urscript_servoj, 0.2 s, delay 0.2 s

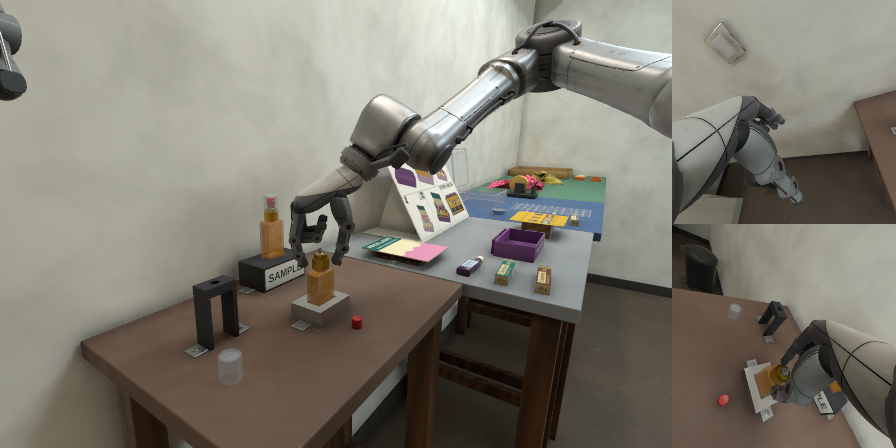R joints 112 92 -126 129 63 -33 53, 581 -342 99, -1 -1 -100, 94 33 -1, 22, tips 14 24 134, 17 77 136, 7 47 80, -11 43 71. L joints 97 44 -58 99 70 -97 72, 690 53 319, 0 0 -100, -100 0 0, 104, tips 9 10 133, 25 -112 135, 6 -113 135, -11 -113 131. Torso joints 577. Camera 446 204 292, 19 -95 -24, -98 -20 1
servoj([1.9499, 1.6000, -2.1944, 2.2534, 1.1051, -0.5836, 0.9324]) # right
rq_move(201) # right
set_thumb([0.014, 0.024, 0.134]) # right
set_index([0.017, 0.077, 0.136]) # right
set_middle([0.007, 0.047, 0.080]) # right
set_ring([-0.011, 0.043, 0.071]) # right
servoj([1.6896, 0.7626, -1.0177, 1.7286, 1.2257, -1.6887, 1.2611]) # left
rq_move(0) # left
set_thumb([0.009, 0.010, 0.133]) # left
set_index([0.025, -0.112, 0.135]) # left
set_middle([0.006, -0.113, 0.135]) # left
set_ring([-0.011, -0.113, 0.131]) # left
set_torso([0.577])

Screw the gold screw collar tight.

servoj([1.8467, 1.5802, -1.9591, 2.0686, 1.9730, -0.5904, -0.2700]) # right
rq_move(202) # right
set_thumb([0.014, 0.025, 0.134]) # right
set_index([0.016, 0.077, 0.136]) # right
set_middle([0.006, 0.047, 0.080]) # right
